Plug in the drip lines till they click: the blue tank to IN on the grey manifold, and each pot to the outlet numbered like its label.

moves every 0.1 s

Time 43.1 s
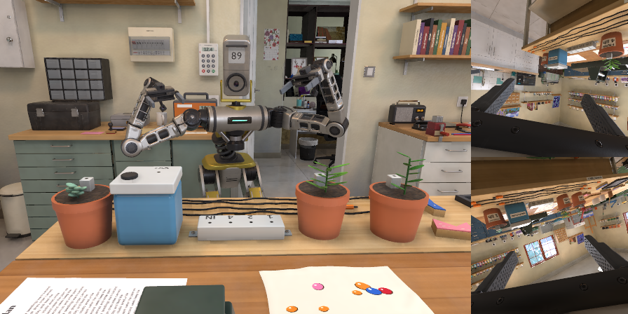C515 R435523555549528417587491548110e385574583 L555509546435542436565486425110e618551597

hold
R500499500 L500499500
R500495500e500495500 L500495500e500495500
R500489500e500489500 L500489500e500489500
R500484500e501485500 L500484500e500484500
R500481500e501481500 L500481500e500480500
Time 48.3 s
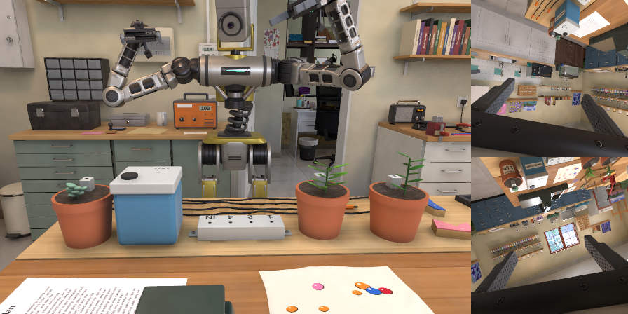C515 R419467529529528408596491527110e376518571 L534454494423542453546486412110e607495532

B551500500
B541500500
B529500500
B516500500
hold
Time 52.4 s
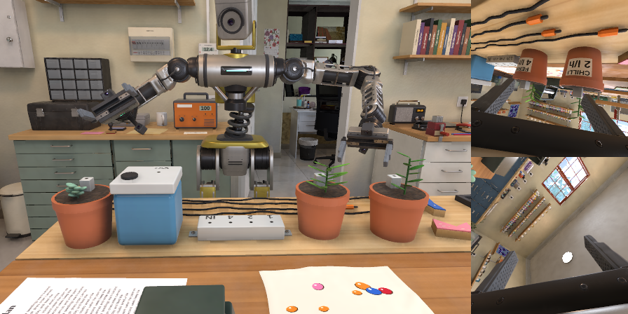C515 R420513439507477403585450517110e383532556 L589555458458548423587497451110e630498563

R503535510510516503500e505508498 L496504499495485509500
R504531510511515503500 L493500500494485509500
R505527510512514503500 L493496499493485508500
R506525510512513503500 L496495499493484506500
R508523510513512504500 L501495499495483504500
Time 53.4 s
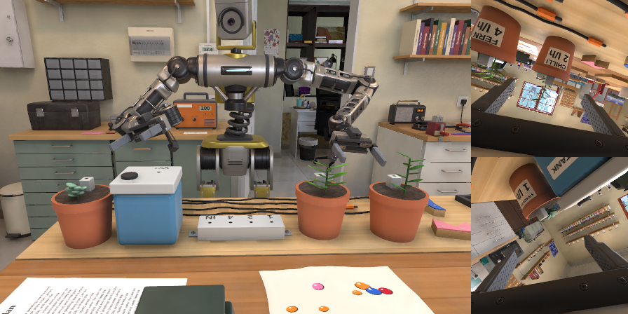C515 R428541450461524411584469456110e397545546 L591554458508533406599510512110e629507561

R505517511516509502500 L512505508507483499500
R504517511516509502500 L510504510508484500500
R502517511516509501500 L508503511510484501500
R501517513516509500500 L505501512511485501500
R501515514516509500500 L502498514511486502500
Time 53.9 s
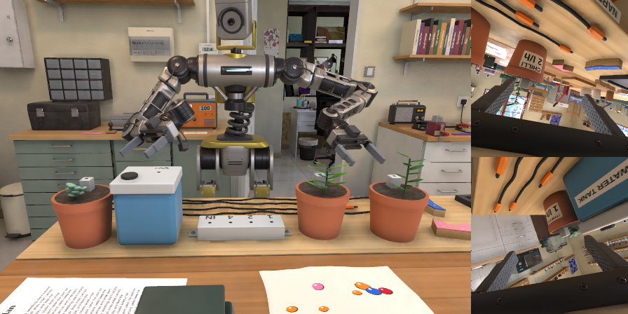C515 R430550456447547429576488436110e407550538 L596556464535548419591505542110e627514558

R501514513515508500500 L500496515510488502500
R501510510511506500500 L499497512509491501500
R500506508507504500500 L498498508506495501500
L499499504503498501500
R500500501501501500500 L500500502501499500500
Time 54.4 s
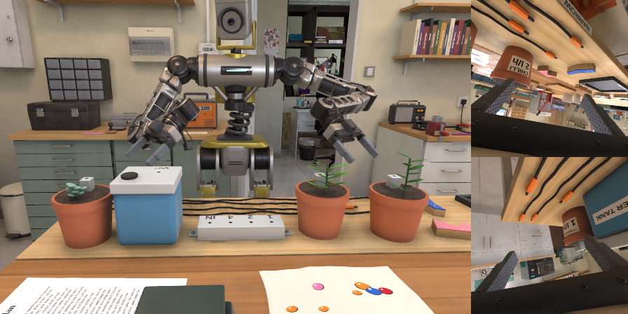C515 R430555461441559444569500428110e412551535 L596555469544559432584500554110e625517554

hold
hold
R500502500500502500488 L500502500500497500488
R500505501501504499460 L502505500501494501460
R501509501501507498469 L504508499502490502460
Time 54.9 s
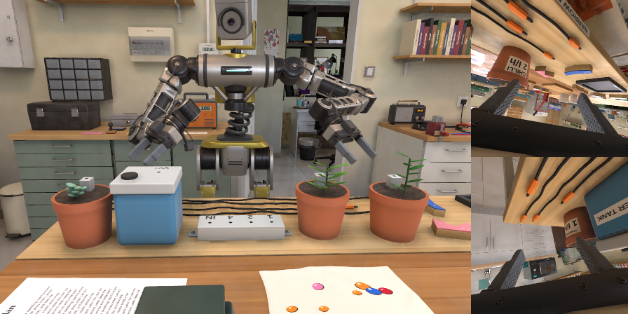C515 R430556461440560447567500425070e413552534 L596556469547560435581500558080e624519553

R501511501501510498471e520509499 L505511499502486502461
R501513502502512498500e531515503 L505513500502483502500
R501514503502513497484e535515505 L505514501502482502484
R502515503502513497500e534512505 L505514501502482503500
R502515503502512497500e531509503 L505515501502482503497
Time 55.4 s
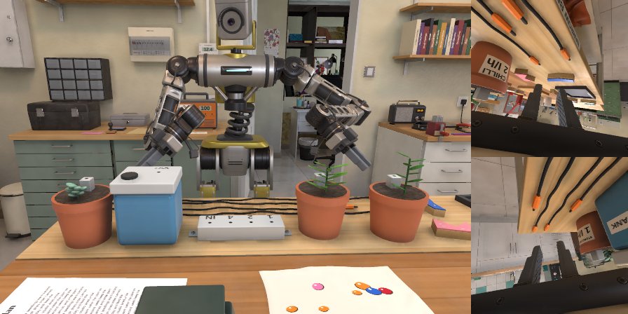C515 R431563462433564463549500413025e428558535 L599563469561564454560501580026e616530546

R502514503502512497500e528506502 L505514501502482503500
R502514503501513497500e526504500 L504514501502482503500
R502514502501513497500e524502499 L504514501502482504500
R503514502501512497497e522501498 L504514500501482504500
R503514502501512496500e520500498 L503514501501483503500
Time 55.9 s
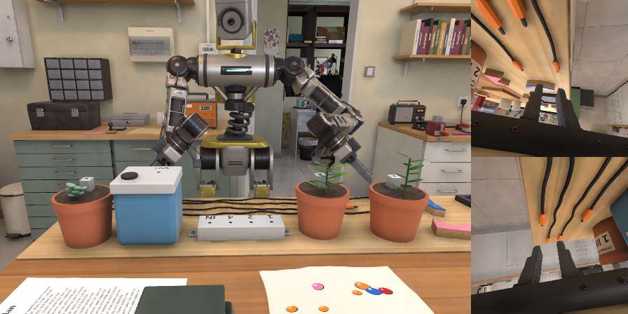C515 R432570464430569479529500404025e442560535 L601570470568569476533500595023e608538538

R503514503501513496500e520499497 L502514501501483503500
R502513502500512497500e521498498 L502513501500483504500
R502512502500511497500e521498499 L502512500500484504500e497494486
R502509502500508497500e518498499 L502509501500488502500e503489487
R502506501500505498500e513498499 L503505500500492501500e502493492
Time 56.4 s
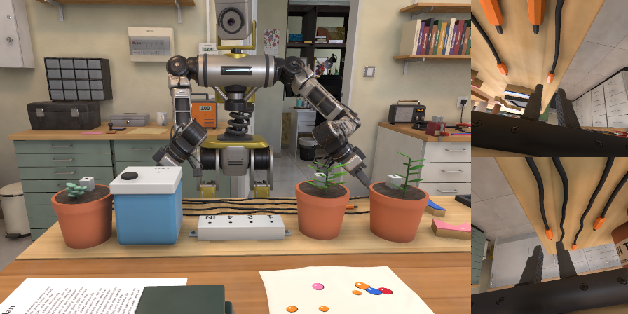C515 R433577465433574496506500400022e453559534 L603577470568574499500501600023e603538532

hold
R500501500500501500500
R500500500
hold
R500500500 L501501500
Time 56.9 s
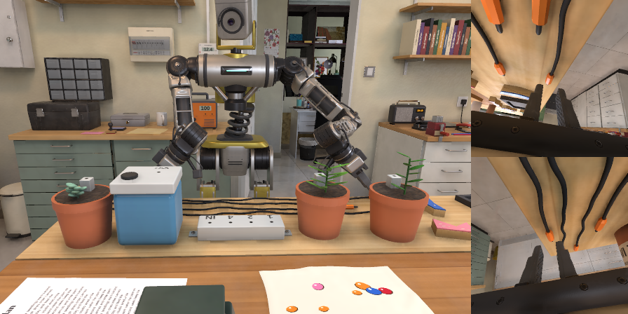C515 R433578465433574498503500400022e454559533 L603578470567574501497500600023e603538531

R495505499e504500502 L505506500
R491510498e506501504 L509512500
R490515498e503501504 L511516500
R492517498 L509518499
R495514499 L505514499
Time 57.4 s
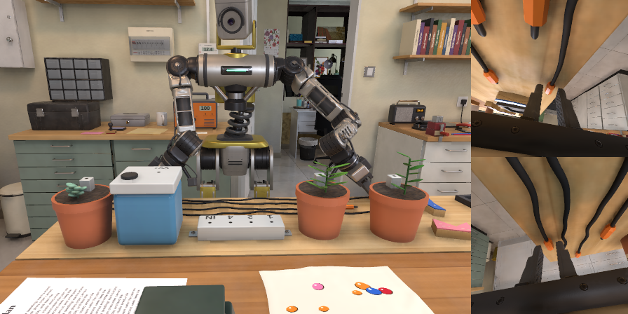C515 R429584464433574498503500400022e455559535 L607585470567574502497500600023e603538533

R498509499 L501509500
hold
R500501500 L500503500
R500501500500500500478 L500503500501500501478
hold
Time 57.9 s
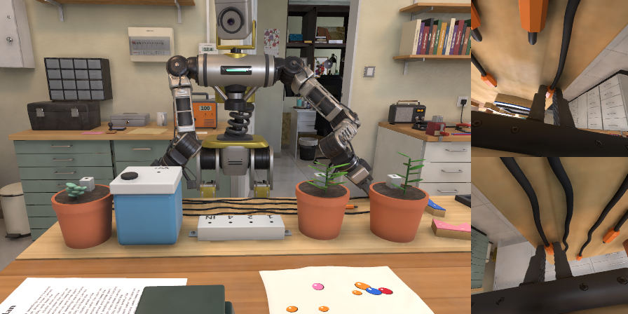C515 R429586464433574497503500400013e455559535 L607586470567574502497500600012e603539533

hold
hold
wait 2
R501494499498501501500 L498496500498500499500
R501486499496502502500 L496488499496499498500
R501476499493503502500 L493477499493497497500
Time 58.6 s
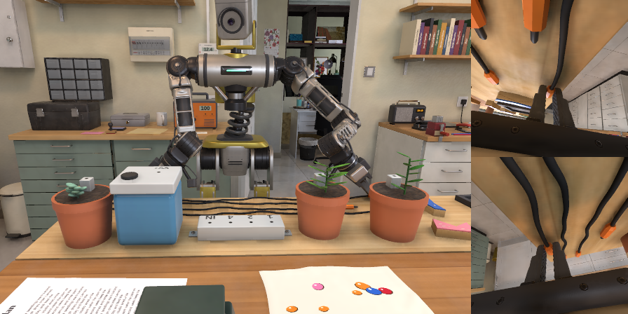C515 R429584464432573497502498400012e455559535 L607585470567574500497502600012e603539533

R501470499490503503500 L490470498491496496500e503494495
R501468498489504503500 L487467495489496496500e512475485
R501469495489504502500 L486468492488495497500e518456476
R502469493488505501500e509495494 L487468492488494498500e515450474
R502467490486505501500e511494492 L486467489487494499500e507452474
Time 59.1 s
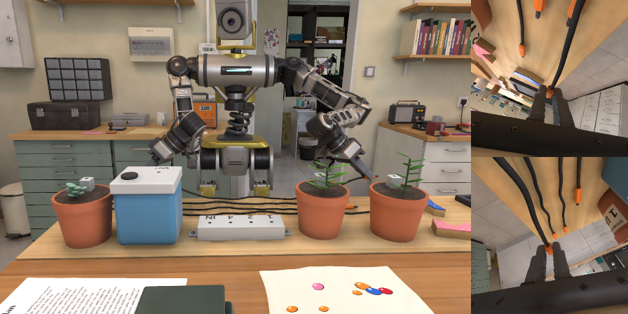C515 R430566462428569487495477403012e457558534 L600567467573568491490524596012e609523524

R503461485484506501500e513491487 L484462484485494499500e500454473
R504460481483506499500e513488482 L482460480483493499500e494457474
R505460478482506498500 L480460477483493500500e489464476
R506462476482506498500 L480461475483493501500e486468478
R506464474482506497500 L479463473482493502500e485471481
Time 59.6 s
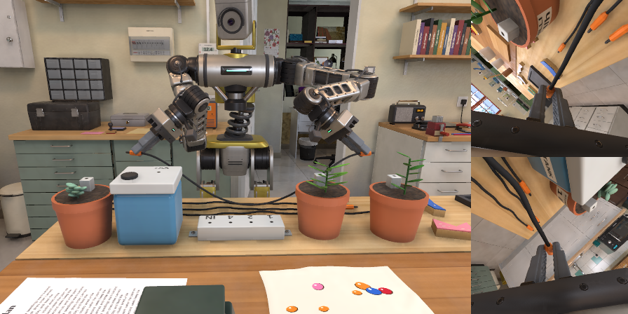C515 R432545452427563474484448416012e463552524 L590546456575563480478552583012e605502511

R507465473482506496500e502481476 L478465472482493503500e482470482
R507466473483506495500e501480477 L477466473482494504500e480468483
R506469475483505494500 L477468474482495504500e480466486
R507470476483505493500 L476470475482495505500e479468488
R506472478483505492500 L474472477483496506500e478470490
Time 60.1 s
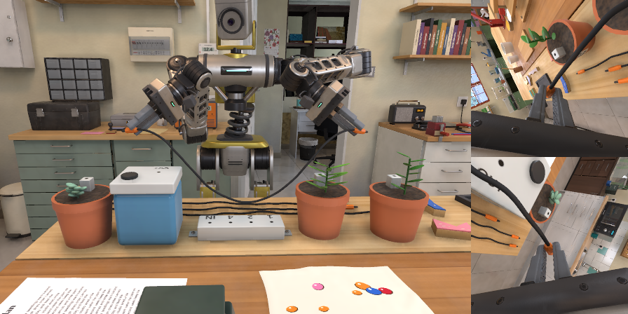C515 R435527438429560462470426440012e465541512 L577528442573560467465574558012e594485503

R506474480483504491500 L473474479483496507500e480478492
R505477483484503491500 L472476482483497508500
R505479487485503490500e500489492 L471479485484497510500
R505481490486504488500e499491493 L469481487485498511500
R504483492486504487500e496492492 L466483488485498512500
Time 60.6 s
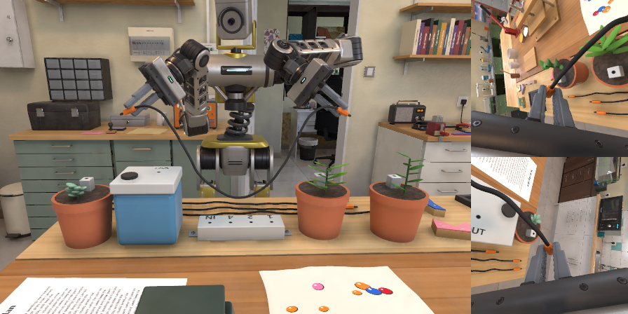C515 R438515429437559450451419466012e466534507 L561515433565560454449580531012e585478499

R504485493488503485500e496492492 L465484488487499513500
R504485495490503484500e501489493 L465485488488499514500
R505486496491504484500e501488493 L464486489490499515500
R506487496492505484500e497488492 L463487489491499516500
R505488496493505483500e500487492 L462488488492499517500
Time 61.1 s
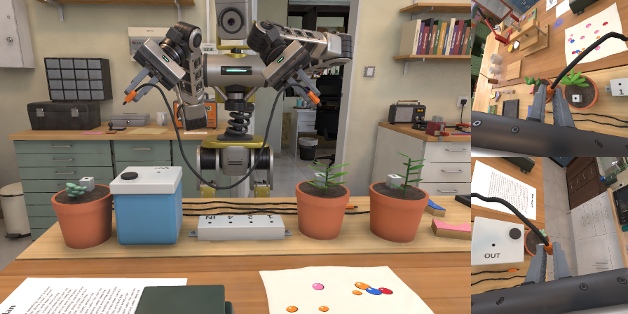C515 R441507426450565442428432486012e465528503 L541507427549565442427567514012e576477496

R506488496494505482500 L460488488493499518500
R508488496495505482500 L460488489495500518500
R508488497496505483500e500485493 L459489489497500518500
R508489498498505482500e496485492 L458489488498500518500
R507490498499505482500 L456489488499500518500
